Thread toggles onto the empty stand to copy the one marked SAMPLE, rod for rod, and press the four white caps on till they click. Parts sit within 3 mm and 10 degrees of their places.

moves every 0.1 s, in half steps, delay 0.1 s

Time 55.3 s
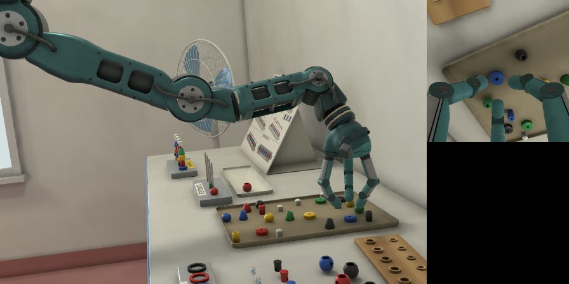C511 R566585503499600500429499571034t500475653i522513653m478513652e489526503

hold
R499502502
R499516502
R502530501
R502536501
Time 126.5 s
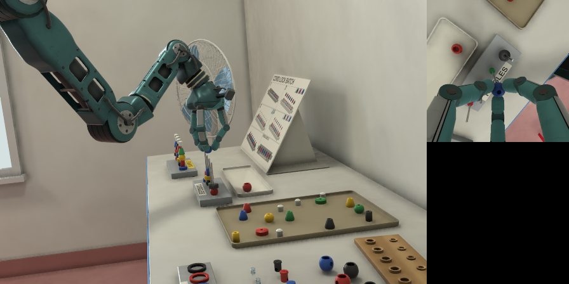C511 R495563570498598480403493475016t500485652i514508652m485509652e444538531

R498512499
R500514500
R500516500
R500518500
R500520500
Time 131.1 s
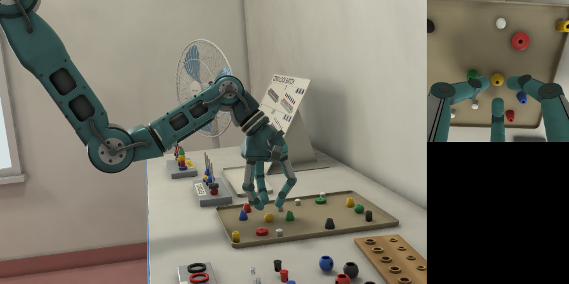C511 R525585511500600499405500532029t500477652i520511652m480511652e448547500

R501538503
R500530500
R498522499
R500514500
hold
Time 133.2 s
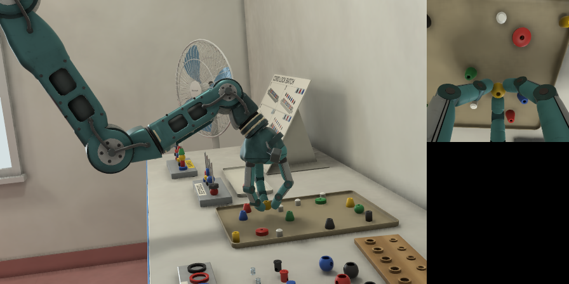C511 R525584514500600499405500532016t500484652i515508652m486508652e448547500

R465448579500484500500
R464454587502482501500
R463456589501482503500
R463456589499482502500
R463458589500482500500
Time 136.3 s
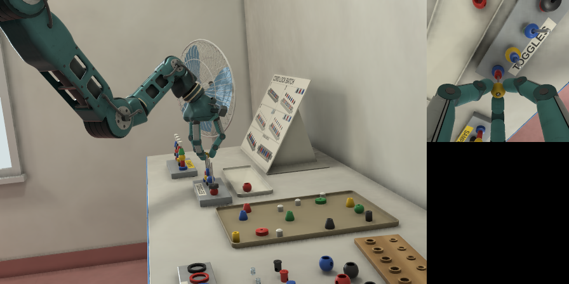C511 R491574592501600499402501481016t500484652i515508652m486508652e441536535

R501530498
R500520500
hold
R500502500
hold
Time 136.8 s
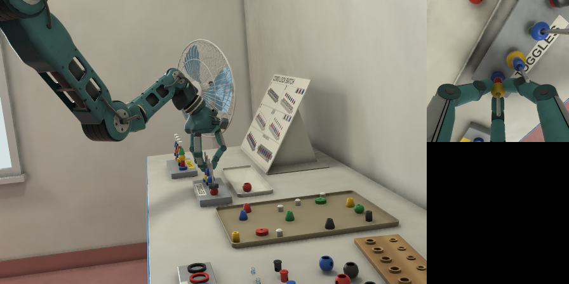C511 R491581592501600499402501481016t500484652i514508652m486508652e440538534

hold
R500496500t500504498i495496497m505497497
R500490500t500500499i499500500m501500500
R500478500t500499500i501500500m499500500
R500464500t500498500i501501500m499501500
R500448500t500498500i502501500m498501500
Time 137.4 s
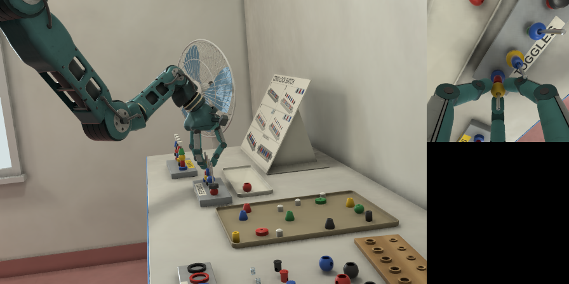C511 R491578592501600499402501481019t500482652i516509653m485509653e441537534

R500440500t500497500i502501500m498501500
R500448500t500498500m498501500
R502462496m498501500
R504478479499502502500t500499500i501501500
R506490456499508502500
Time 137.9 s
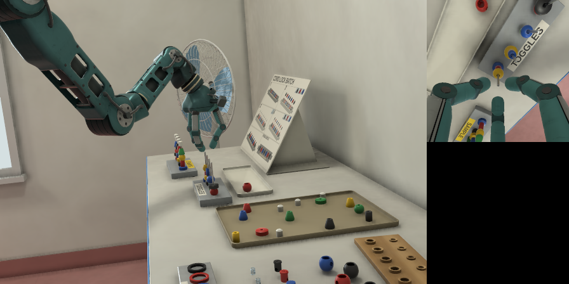C511 R492566592501600500402501481024t500479652i518510653m482510652e442535537

R511498428497514501500
R514496409496518503500
R517496394496522503500
R517496390496524503500
R517496390496524503500
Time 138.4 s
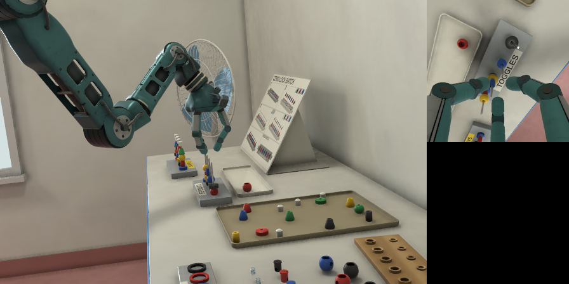C511 R495565570499600498400499496026t500479652i519511653m482511653e443540528

R517496394496526504500
R517502394494526504500
R517506394495528502500
R516514392495530502500
R516520392495532502500
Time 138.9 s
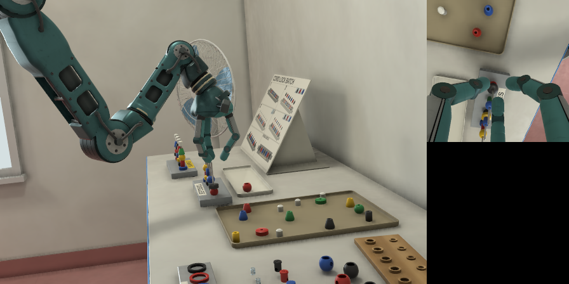C511 R499565543496600496402497520026t500479652i519511653m482511653e443545516

R517528394495532502500
R517530399495532502500
R517532399495532502500
R515530398493532501500
R515532398493534501500
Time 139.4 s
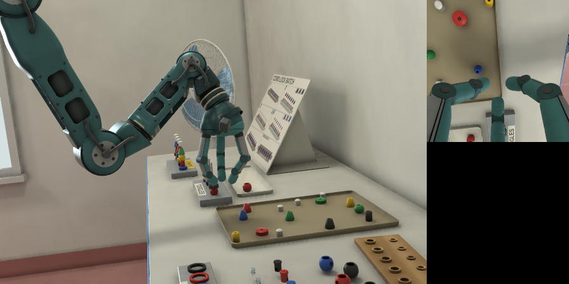C511 R503572516493600494412496547026t500479652i519511653m482511653e442549504

R516532396494534499500
R517532399494532499500
R514532409494530499500
R510530431494522499500
R508526453496516500500
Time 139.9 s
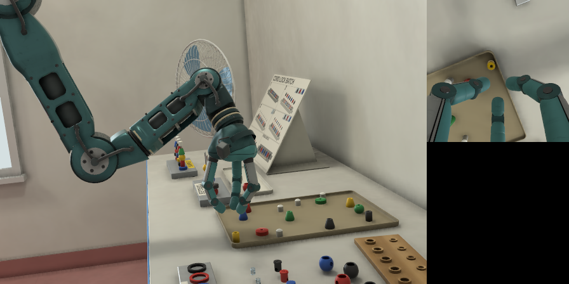C511 R507580491490599492428499570026t500479652i519511653m482511653e441550496

R504514475
R502504492
hold
hold
hold
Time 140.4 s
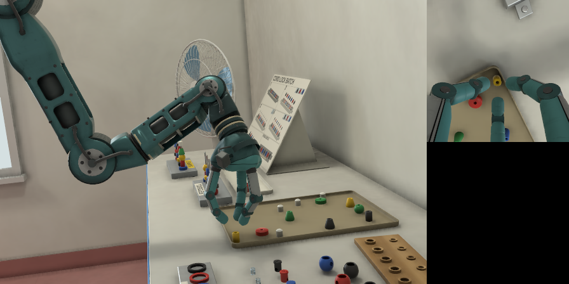C511 R507583487490599491432500573026t500479652i519511653m482511653e441550494

R498506499511502496500t500502500i498499500m502499500
R497514496519502494500t500503499i496498498m504498498
R497524496516500495500t500501500i498499500m501499500
R500528500t500502500i497498499m503498499
R500528500t500504498i494496497m506496497
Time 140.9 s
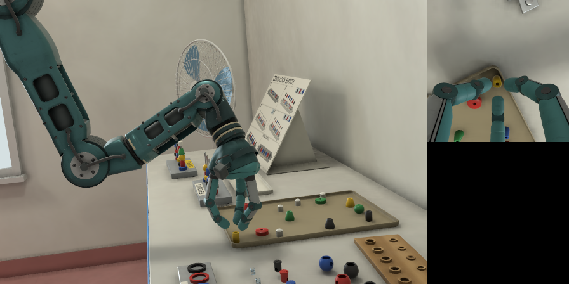C511 R507586486493600500432495573021t500480652i516509652m484509652e438551493

R500524500t500500501i501500500m499500500
R500516500
R500512500m496502502
Ri502501501
hold
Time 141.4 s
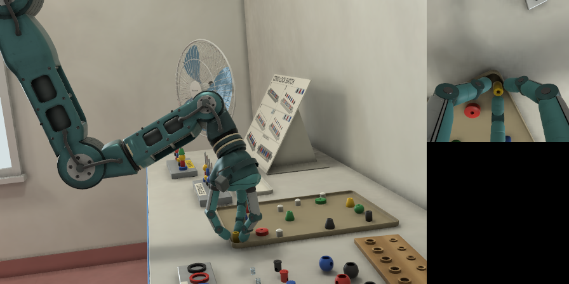C511 R507591486493600500432495573021t500481653i516509652m484509652e437552492

hold
Rt500506499i496498500m504498500
hold
Rt500506500i496498500m504498500
Rt500504500i496498500m504498500
Rt500504500i496498500m504498500
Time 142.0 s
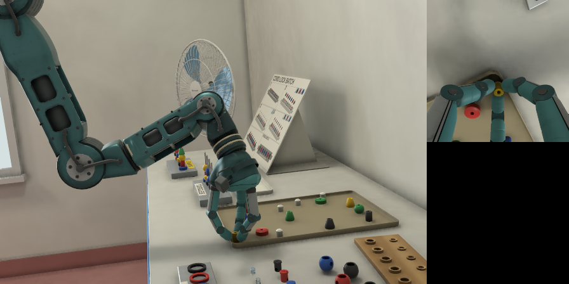C511 R507591486493600500432495573012t500487653i513508652m487508652e436552492

Rt500502499i498499499m502499499
Rt500505497i494497496m506497496
Rt500508496i490494494m510494494
R500494500t500508496i489494494m511494494
R500480500
R499464506500498500500
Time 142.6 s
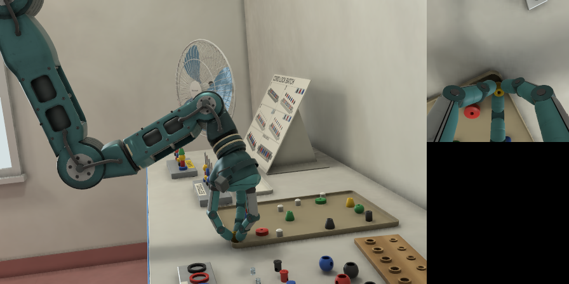C511 R507591486493600500432495573009t500489652i512507652m488507652e436552492

R497448519500492500500
R496442540501484498500
R490450564501474498500
R487462581500468500500
R486468587502464501500
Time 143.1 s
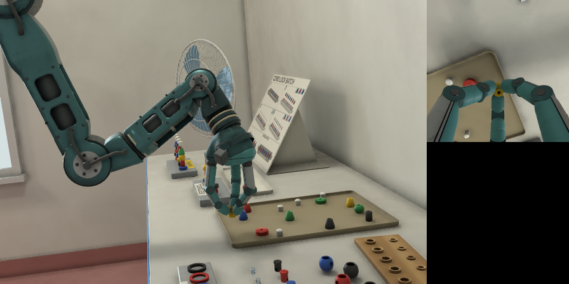C511 R506579494494600499424496565009t500489652i512507652m488507652e438551495

R488472588503464499500
R487472585503464499500
R487472585502466501500
R486472587502466501500
R487472589501466498500
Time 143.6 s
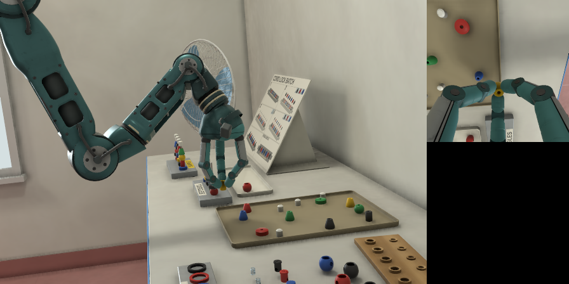C511 R503571516495600498408496539009t500489652i512507652m488507652e439550501

R486470591501464498500
R486472591500464500500
R486474596502464501500
R486480596502466501500
R485488593502468501500
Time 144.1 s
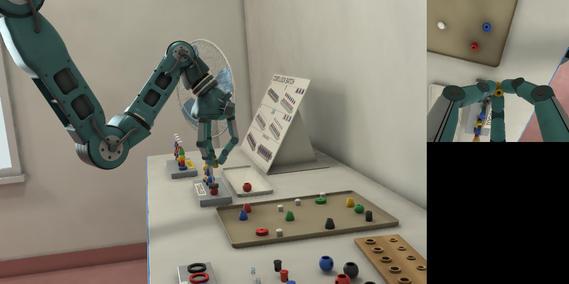C511 R499564540496600496400497508009t500489652i512507652m488507652e442547511

R488496579501474498500
R491500558501480498500
R494502535502488501500
R499500515502494501500
hold
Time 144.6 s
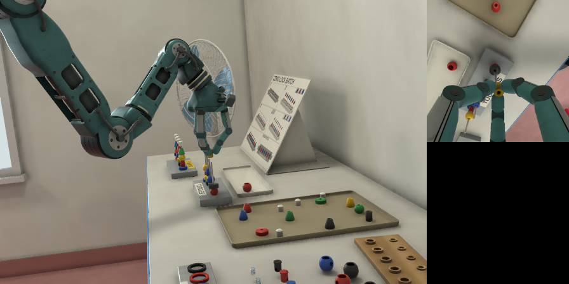C511 R496563557497600496401497487009t500489652i512507652m488507652e443544519

hold
hold
R500510500499500497500
R500518500498500495500
R500520500
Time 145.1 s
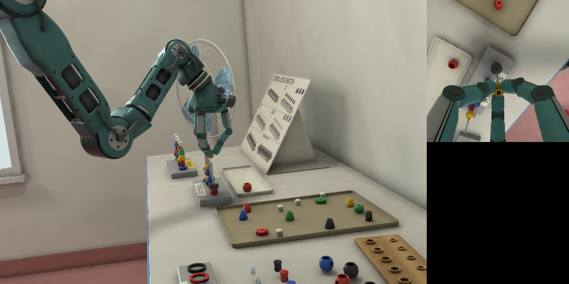C511 R496564558498600496401498486009t500489652i512507652m488507652e443544519

R500518500
R500518500
R500522500
R500532500
R500544500
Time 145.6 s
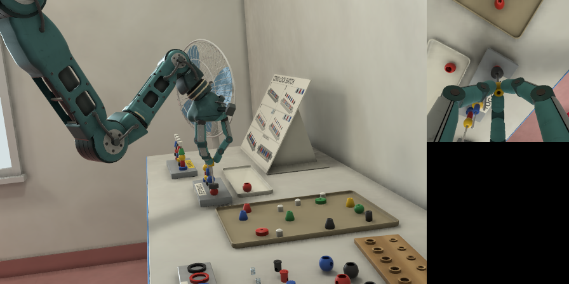C511 R496570558500600495401499486009t500489652i512507652m488507652e440546517

R500546500
R500542500
R500532500
R498520499
R500508500
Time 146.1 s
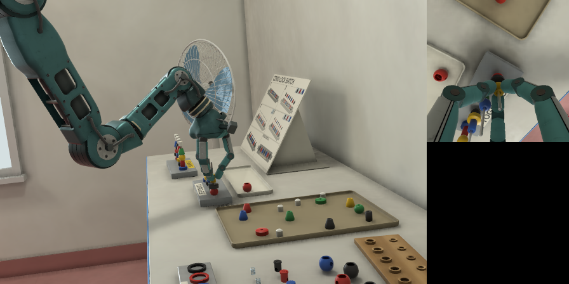C511 R496580558500600495401499486009t500489652i512507652m488507652e437548514

R500502500
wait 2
R500496500t500504498i494497497m505497497
R500490500t500499500i499500500m501500500
R500478500i501500500m499500500
R500466500t500498500i502501500m499501500
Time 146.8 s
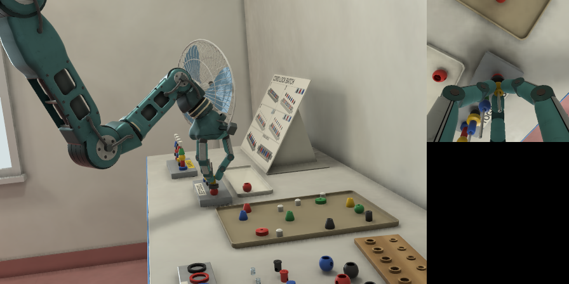C511 R496579558500600496401499486010t500488652i512507652m488507652e437548514

R500452500t500498500m498501500
R500444500t500497500i502501500m498501500
R500450500t500491500i507504500m493504500
R502462496499502502500t500490500i508504500m492504500
R507478481499508502500
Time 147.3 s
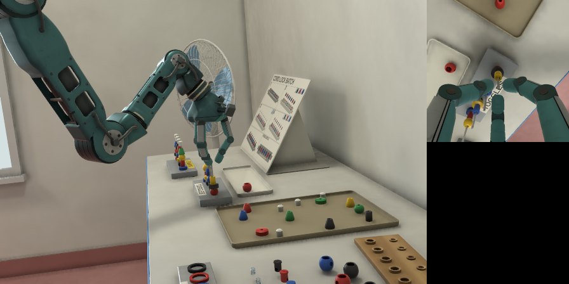C511 R496568558500600496401499486018t500483652i515509652m485509652e440546518

R513488464500516500500
R520494445501524498500
R524496434501532498500
R526504430501538498500
R526512430500540500500
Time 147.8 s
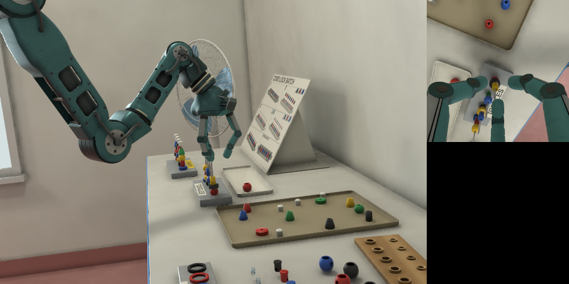C511 R500565548500600496400500502033t500475652i522512652m478513652e443546515

R526518430498540499500
R528522431499540497500
R525524432501538498500
R525526432501538498500
R526526430501540498500
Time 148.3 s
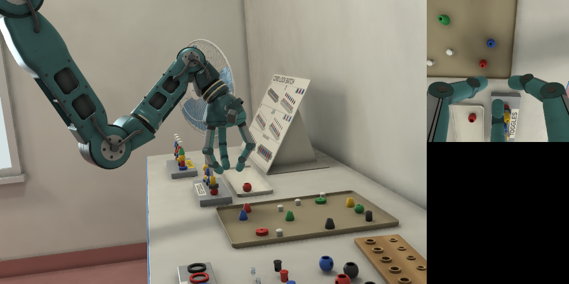C511 R507569530499600497407500537033t500475652i522512652m478513652e444547509

R526526430501540498500
R525526432501538498500
R525526432500538500500
R527526433500538500500
R527526433501538498500
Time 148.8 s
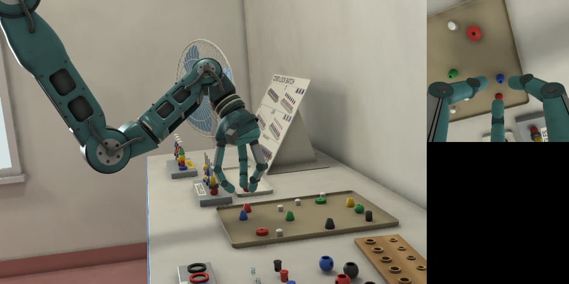C511 R513576512499600499425500566033t500475652i522512652m478513652e446548503

R524528434501538498500
R522528437500536500500
R519526449500528500500
R515522465498520499500
R506514483498512499500
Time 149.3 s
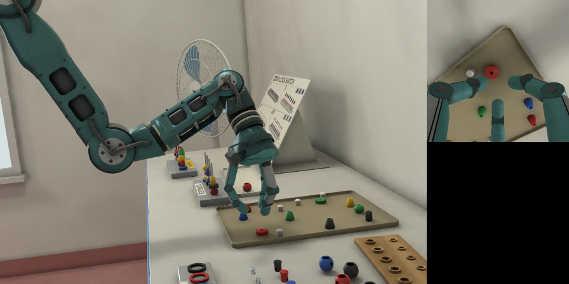C511 R519583496499600500449499586033t500475652i522512652m478513652e450546498

hold
hold
hold
R500516500
R502532501
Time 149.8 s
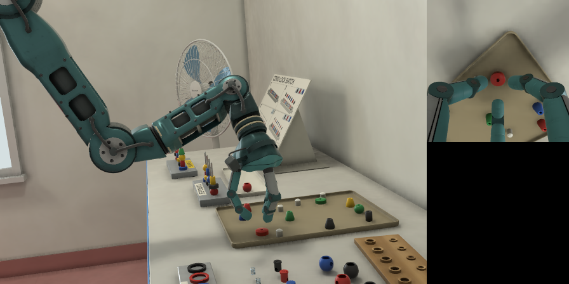C511 R520585494500600500454500589033t500475652i522512652m478513652e450546497

R499536502
R499530502
R500522500
R500514500
hold
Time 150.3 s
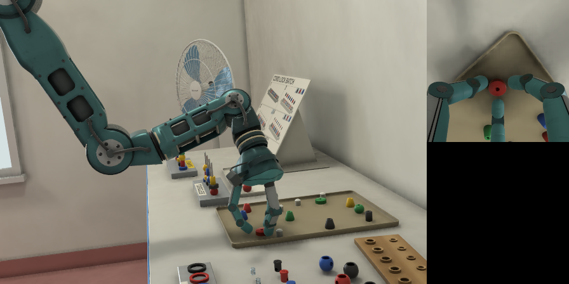C511 R520592494499600500454500589033t500475652i522512652m478513652e449547497

R500502500
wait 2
Rt500505500i496498500m504498500
hold
Rt500505500i496498500m504498500
Rt500505500i496498500m504498500
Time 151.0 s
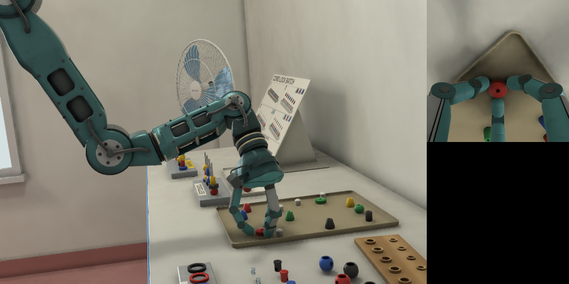C511 R520593494500600500454500589027t500479652i519511652m481511652e449547497

Rt500505500i496498500m504498500
R500500500t500501499i499499499m501499499
Rt500504498i494497497m505497497
Rt500507496i490495495m509495495
Rt500509496i489494495m511494495
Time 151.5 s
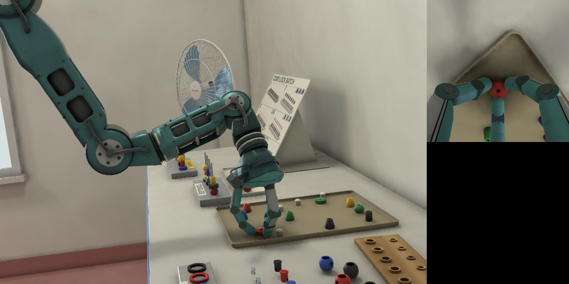C511 R520593494499600500454500589022t500481652i517510652m483510652e449547497

hold
R500492500
R500482500
R498462508501496498500
R495444520501490498500
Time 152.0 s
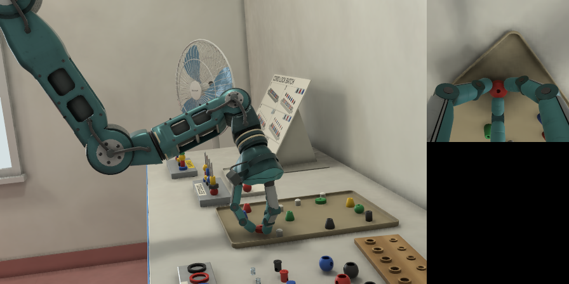C511 R520591494500600500454500589021t500482652i516509652m483510652e449547497

R487438540500480500500
R478448563499470502500
R472460578499464502500
R471468581500462500500
R472468582502462501500
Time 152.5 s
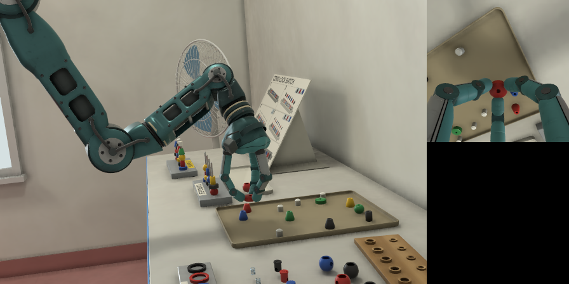C511 R515577508500600499435501576021t500482652i516509652m483510652e448547501

R472470582502462501500
R472470582502462501500
R472470580500462500500
R473468581500462500500
R472470582502462501500
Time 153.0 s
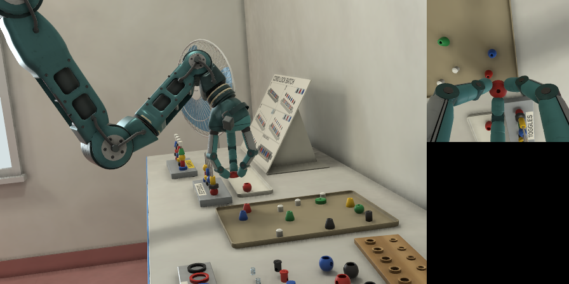C511 R508570529501600499413501550021t500482652i516509652m483510652e445547508

R472474584502462501500
R472478584501462503500
R471484586502462501500
R471492586500462500500
R471498586500464500500
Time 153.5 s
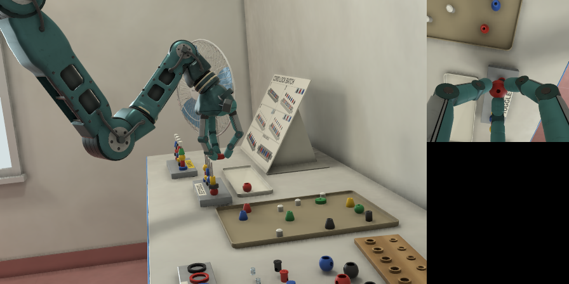C511 R501564551500600500402500518021t500482652i516509652m483510652e444544517

R473500581502468501500
R475502568502472501500
R481502551502478501500
R488500532500486500500
R496500513
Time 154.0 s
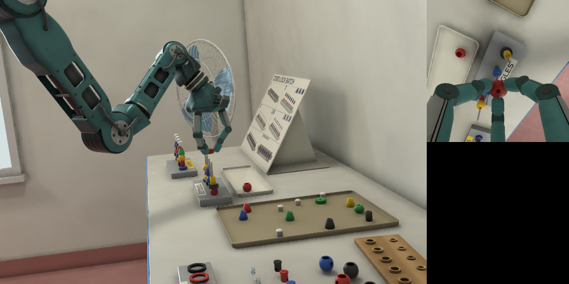C511 R495564568500600499400500493021t500482652i516509652m483510652e442542524

R500500504503498499500
R500500500
hold
hold
R501510498
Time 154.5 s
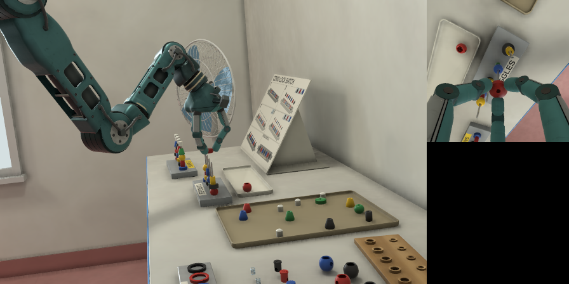C511 R494564569500600500400500491021t500482652i516509652m483510652e442542524

R501518498499500497500
R501522498
R500520500
R500522500
R500528500
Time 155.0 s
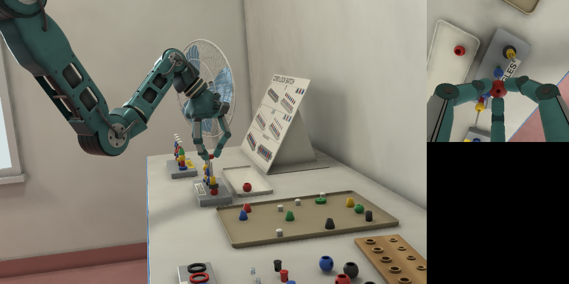C511 R495569569501600500400501491021t500482652i516509652m483510652e441543523

R500540500
R500548500
R498540499
R498526499
R500512500
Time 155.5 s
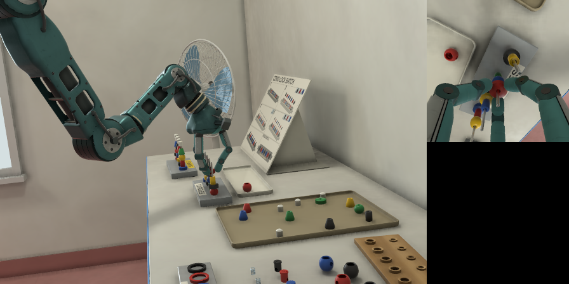C511 R495578569501600500400501491021t500482652i516509652m483510652e438545520

hold
hold
hold
R500494500t500504499i495497498m505497498
R500484500t500501500i499500500m501500500
R500464500t500499500i501500500m499500500
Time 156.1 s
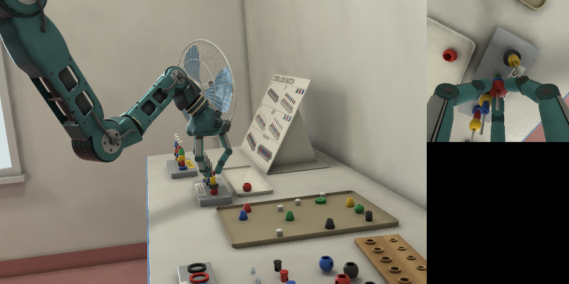C511 R495579569501600500400501491021t500482652i517510652m483510652e438546520

R500446500t500498500i501501500m499501500
R500442500t500498499i502501499m498501499
R502448496500502500500t500497499i502501499m498501499
R513466482499506502500t500497500i502501500m498501500
R527484464499510502500
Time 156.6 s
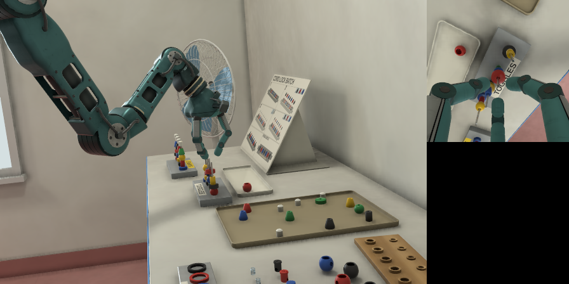C511 R495566569502600500400502492027t500478652i519511652m481511652e441543523

R544492444500514500500i502501501
R554496427500516500500t500499500
R562502417500520500500
R563510413500520500500
R562520415500520500500
